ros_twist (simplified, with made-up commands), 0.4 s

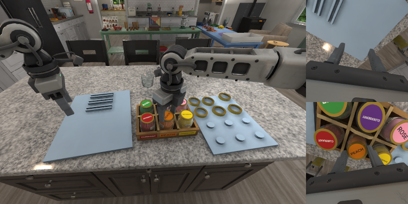R 427 4 97, 0 0 -100, 76 -65 0, 52. L 363 342 154, 0 0 -100, -76 -65 0, 62. Base. Head 9 42. Camera 123 13 426, 74 12 -67, 16 -99 0

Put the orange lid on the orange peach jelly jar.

right_twist: {linear: {x: -0.001, y: 0.000, z: -0.001}, angular: {x: 0.00, y: 0.00, z: 0.00}}
right_gripper: {position: 0.062}
left_twist: {linear: {x: 0.000, y: 0.000, z: 0.000}, angular: {x: 0.00, y: 0.00, z: 0.00}}
left_gripper: {position: 0.062}
cmd_vel: {linear: {x: 0.000, y: 0.000}, angular: {z: 0.000}}
head: {pan: 0.00, tilt: 0.00}
